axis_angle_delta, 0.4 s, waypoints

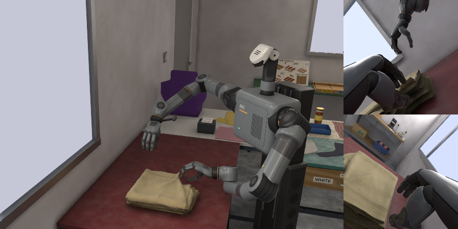R 482 -314 186, 18 17 -97, 67 70 24, 50, tips 17 14 123, 27 80 125, 6 80 124, -16 80 121. L 363 -161 72, 61 -44 -66, -53 39 -76, 26, tips 17 -23 124, 25 -65 124, 6 -65 125, -14 -66 121. Base. Camera 1131 1182 911, -43 -85 -32, -90 44 3

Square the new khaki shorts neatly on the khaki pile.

right position: 0.1 0.0 0.0; rotation: -0.66 0.74 -0.11 0.1; gripper: 5.0; thumb: 0.0 0.0 0.0; index: 0.0 0.0 0.0; middle: 0.0 -0.1 0.0; ring: 0.0 0.0 0.0
left position: -0.5 2.2 1.3; rotation: 0.27 0.30 -0.91 3.8; gripper: 2.8; thumb: -0.1 -0.2 0.0; index: 0.0 -0.2 0.0; middle: 0.0 -0.2 0.0; ring: 0.0 -0.2 0.0
base: 0.0 0.0 0.0
